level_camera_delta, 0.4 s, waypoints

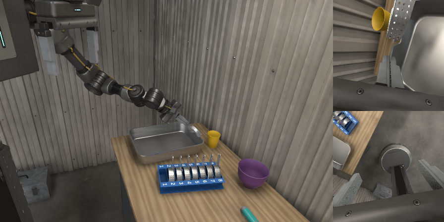R -195 121 470, 0 100 0, -38 0 -92, 110. L 115 505 912, 76 64 15, -60 77 -23, 0. Camera 616, 2 44 90, 100 -4 0

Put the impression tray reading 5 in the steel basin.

R500500501 L500559500500500500499
